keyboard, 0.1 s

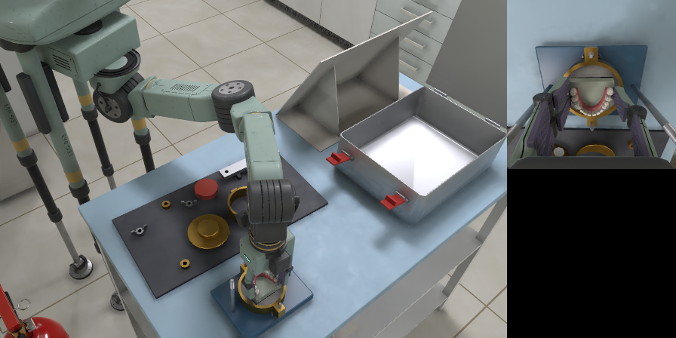R 30 790 458, 0 100 1, -82 0 -57, 57. Base. Camera 862, 1 72 69, 100 -1 0

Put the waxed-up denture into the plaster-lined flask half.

> f2 x9
